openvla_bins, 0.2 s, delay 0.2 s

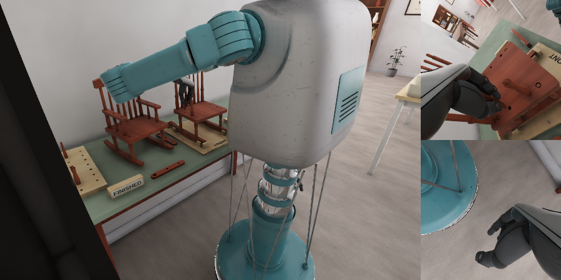R 450 261 1176, 50 87 -2, -56 34 76, 24, tips 15 19 124, 16 74 126, 6 43 74. L -114 -176 1016, -13 79 60, -66 38 -65, 2, tips 16 -38 124, 24 -56 125, 6 -54 125. Base. Camera 1260, 0 -87 -49

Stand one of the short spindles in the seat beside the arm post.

128 128 128 128 128 128 65 128 128 128 128 128 128 128 128 128 127 131 130 128 129 127 0 128 128 128 128 129 128 128 128 128 128 128 128
